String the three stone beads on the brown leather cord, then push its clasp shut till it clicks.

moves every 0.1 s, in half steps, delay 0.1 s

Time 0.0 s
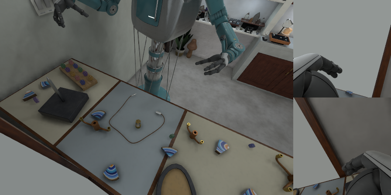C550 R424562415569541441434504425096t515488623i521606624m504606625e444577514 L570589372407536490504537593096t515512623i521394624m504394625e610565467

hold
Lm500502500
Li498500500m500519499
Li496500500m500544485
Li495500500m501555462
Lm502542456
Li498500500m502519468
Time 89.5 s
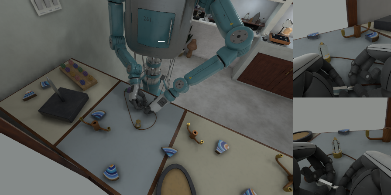C550 R507648354559568457440501420000t518537606i519553608m506545563e460613460 L510647352453584528550499586003t517466606i518442609m506455563e598562378

Lt500502500i500498500
Lt500503500i499498499
Lt500506501i499493499m500501505
Lt500503500i499494499
Lt501502500i500496499m500502508
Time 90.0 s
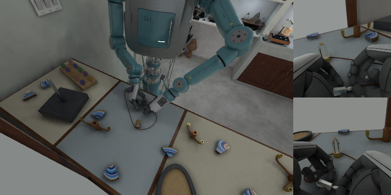C550 R507648354559568457440501420000t518537606i519553608m506545563e460613460 L510647353453584528550499586011t517471606i517435608m506456566e598562378

Lm500500506
L504502497498502499500i500501500m500500506
L508502493495502496500
L512504490496502494500
L508508493497502496500
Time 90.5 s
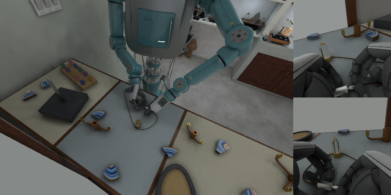C550 R507648354559568457440501420000t518537606i519553608m506545563e460613460 L511647352455585527551500586011t518471606i517435608m506457574e598562378

L506510496
hold
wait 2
Lt500495500i501505500
hold
hold
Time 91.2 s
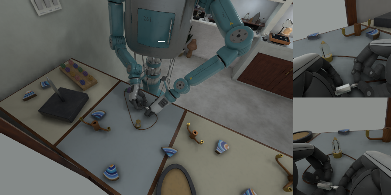C550 R507648354559568457440501420000t518537606i519553608m506545563e461613460 L512648351456586526552500585010t518471606i518436608m506457574e598562378

Li500505500
Lt499498500
Li500502500
Lt500499499i501502499
L502504501501500498500t501493496i502508495m500500497
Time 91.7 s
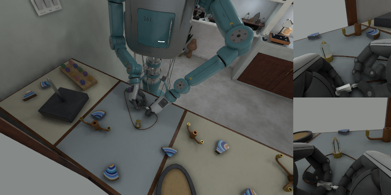C550 R507648354559568457440501420000t518537606i519553608m506545563e461613460 L512648351456586526552500585003t518466606i518442608m506457574e598561378

Lt502487493i503513492
Lt501486492i502514491m500500497
Lt501486493i503513493m500500497
Lt501485492i503514492m500500497
Lt501489495i502511495m500500497
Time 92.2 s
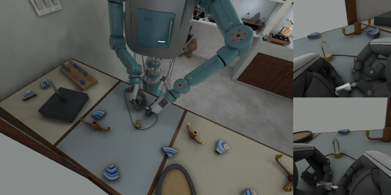C550 R507648354559568457440501420000t518537606i519553608m506545563e461613460 L512648351457586527552500585000t518465605i519443607m507456569e598561377

Lt501488494i502512494m500500497
Lt501487493i502513493m500500497
Lt501485492i499515490m500500497
Lm500500497
L500502500496496498500t502484491i502516490m500499498
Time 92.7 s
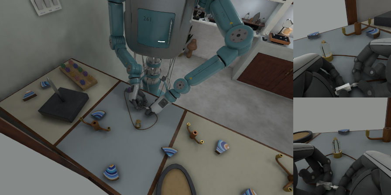C550 R507648354559568457440501420000t518537606i519553608m506545563e460613460 L512648351457586527552500585000t518465605i519443607m507456565e598561377

L500502500495490493500i503516491m500499498
L502502501494484490500
L501502503491480487500
L501502503489478486500
L503500504489480486500
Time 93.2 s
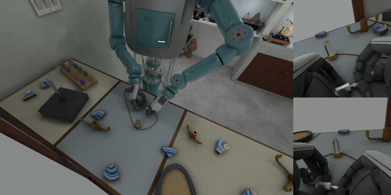C550 R507648354559568457440501420000t518537606i519553608m506545563e461613460 L513648351461591516541502591000t518465605i519444607m507455563e597560377

L501500503492484489500
L499500502495490493500
Rt503515492i504483486 L499502502497494496500
hold
hold
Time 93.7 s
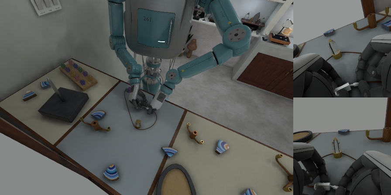C550 R507648354559568457440501420000t518537606i519553608m506545563e460613460 L513648351466594507531504595000t518465605i519444607m507455563e595560377

L498502499500506500500
L497502496500514500500
L497502496500522500500e494484495
L497502496500526500500
L497502496501522498500
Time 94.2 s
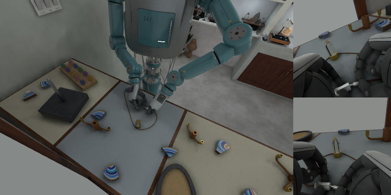C550 R507648354559568457440501420000t518537606i519553608m506545563e460613460 L513648351467594511542504591000t518465605i519444607m507455563e595559376

L498502499501516498500
L498502499
hold
hold
R505504498
R508504497 L498500499
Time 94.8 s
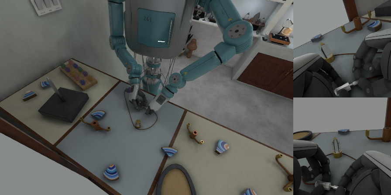C550 R507648354559568457440501420000t518537606i519553608m506545563e461613460 L513648350469594514550504586000t518465605i519444607m507455563e594557375

R512506495
R512506493
R515506492
R515506492
R517506493
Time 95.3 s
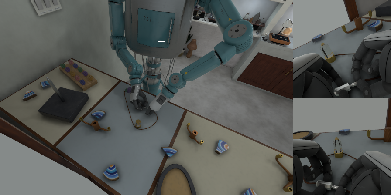C550 R508648353558568456440501420000t518537606i519552608m506545563e462613459 L513648350469594514550504587000t517465605i519444608m507455563e594556375

R518506491
hold
Rt502517490i503485489
L492502507
hold
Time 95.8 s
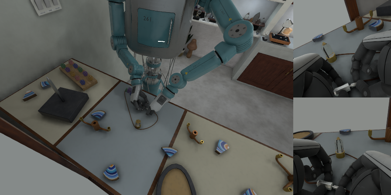C550 R509648353558569456439501420000t518537606i519552608m506545563e463613458 L514648350469594514550504587000t517464605i519444608m507455563e594556375

hold
R517506493 Lt504484492
R520506490 L492504507
hold
hold
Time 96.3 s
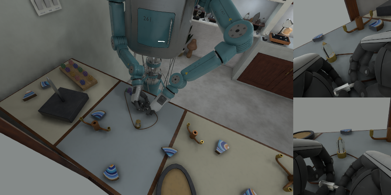C550 R510648352558569456439501420000t518537605i519553607m506545563e464612458 L514648349469594514550504587000t517464605i519444608m507455563e594556375

hold
R508506497
R504506502
R498506504
R495504506
R492504507
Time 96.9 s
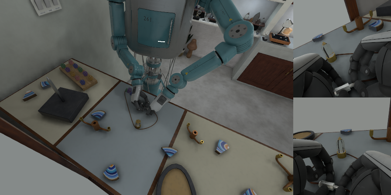C550 R509648352559568457440501420000t518537606i519553608m506545563e463613459 L514648350469594514550504586000t518465605i519444607m507455563e594556375

R490504506 L494504504
R493504505
hold
hold
Rt501512493i502487492 Lt502488494i503512493
Rt501504498i501495498 Lt501496498i501505498
